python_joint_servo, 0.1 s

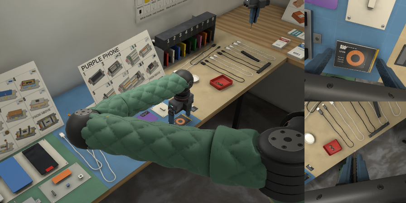R joints 124 71 -123 104 -80 87 49, 714 -527 304, 0 0 -100, -32 -95 0, 9. L joints 78 29 -99 110 74 -79 88, 652 -14 19, 0 0 -100, 7 -100 0, 98. Torso joints 736. Base. Camera -92 758 994, 59 -49 -64, -64 -77 0
right.servo_j([2.171, 1.237, -2.142, 1.824, -1.394, 1.521, 0.850])
right.gripper.move(0.009)
left.servo_j([1.366, 0.505, -1.731, 1.924, 1.297, -1.387, 1.532])
left.gripper.move(0.098)
torso.move(0.736)
base.move(0.000, 0.000, 0.000)

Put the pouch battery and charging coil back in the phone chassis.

right.servo_j([2.171, 1.237, -2.142, 1.823, -1.395, 1.521, 0.850])
right.gripper.move(0.000)
left.servo_j([1.360, 0.503, -1.733, 1.919, 1.290, -1.383, 1.531])
